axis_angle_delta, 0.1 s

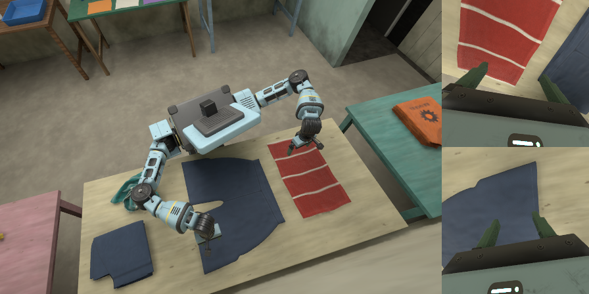R 638 -241 920, 18 -3 -98, -13 -99 0, 68. L 450 376 1004, 0 0 -100, 0 -100 0, 110. Base. Camera 782 -213 2000, -47 20 -86, 45 89 -4

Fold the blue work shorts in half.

right position: 3.9 -2.6 -1.5; rotation: -0.24 -0.87 -0.44 2.3; gripper: 6.3
left position: 0.0 0.0 0.0
